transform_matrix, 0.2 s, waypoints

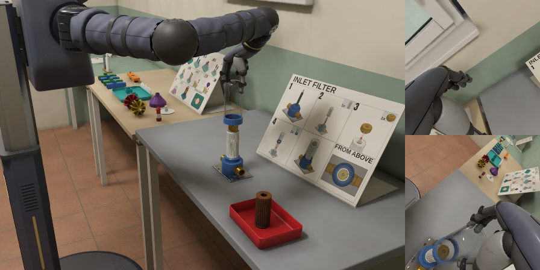R 466 -341 281, 0 0 -100, -4 100 0, 48, tips 15 15 124, 24 78 125, 6 78 125, -10 43 56, -22 42 51. L 554 -94 595, 0 0 -100, -100 0 0, 96, tips 15 12 123, 21 -106 124, 4 -106 125, -13 -107 122, -28 -104 102. Camera -172 -1296 595, 45 81 -38, 87 -49 -1
right matrix: -0.999 -0.041 0.002 0.466 -0.041 0.999 0.000 -0.341 -0.002 -0.001 -1.000 0.281; gripper: 0.048; thumb: 0.015 0.015 0.124; index: 0.024 0.078 0.125; middle: 0.006 0.078 0.125; ring: -0.010 0.043 0.056; little: -0.022 0.042 0.051
left matrix: 0.000 -1.000 0.000 0.554 -1.000 0.000 0.000 -0.094 0.000 0.000 -1.000 0.595; gripper: 0.096; thumb: 0.015 0.012 0.123; index: 0.021 -0.106 0.124; middle: 0.004 -0.106 0.125; ring: -0.013 -0.107 0.122; little: -0.028 -0.104 0.102

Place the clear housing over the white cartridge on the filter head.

right matrix: -0.999 -0.049 0.001 0.466 -0.049 0.999 -0.001 -0.340 -0.001 -0.001 -1.000 0.276; gripper: 0.033; thumb: 0.017 0.048 0.116; index: 0.022 0.062 0.122; middle: 0.006 0.062 0.121; ring: -0.010 0.042 0.056; little: -0.021 0.042 0.051
left matrix: 0.000 -1.000 0.000 0.554 -1.000 0.000 -0.001 -0.093 0.001 0.000 -1.000 0.595
